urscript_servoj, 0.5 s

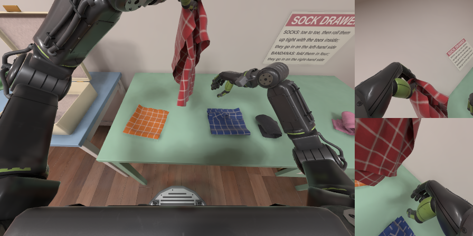R joints 43 42 -24 107 61 -72 12, 545 -188 353, 16 27 -95, 87 42 26, 30, tips 15 25 124, 21 69 125, 4 69 125, -13 69 122, -28 72 109. L joints 96 21 -55 108 39 -73 53, 520 -46 656, 62 -35 -70, -60 35 -72, 0, tips 16 -49 120, 20 -61 126, 3 -55 124, -13 -52 122, -28 -54 109. Torso joints 396. Base. Head 0 52. Camera 98 -1 719, 61 0 -79, 0 -100 0
servoj([0.7533, 0.7350, -0.4167, 1.8677, 1.0683, -1.2494, 0.2135]) # right
rq_move(176) # right
set_thumb([0.015, 0.025, 0.124]) # right
set_index([0.021, 0.069, 0.125]) # right
set_middle([0.004, 0.069, 0.125]) # right
set_ring([-0.013, 0.069, 0.122]) # right
set_little([-0.028, 0.072, 0.109]) # right
servoj([1.6668, 0.3698, -0.9681, 1.8930, 0.6807, -1.2736, 0.9227]) # left
rq_move(255) # left
set_thumb([0.016, -0.049, 0.120]) # left
set_index([0.020, -0.061, 0.126]) # left
set_middle([0.003, -0.055, 0.124]) # left
set_ring([-0.013, -0.052, 0.122]) # left
set_little([-0.028, -0.054, 0.109]) # left
set_torso([0.396])
set_base([0.000, 0.000, 0.0000])
set_head([-0.0002, 0.9070])

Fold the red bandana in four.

set_ring([-0.013, 0.070, 0.122]) # right
set_little([-0.027, 0.072, 0.109]) # right
set_thumb([0.019, -0.068, 0.109]) # left
set_index([0.020, -0.040, 0.118]) # left
set_middle([0.004, -0.049, 0.121]) # left
set_ring([-0.013, -0.053, 0.122]) # left
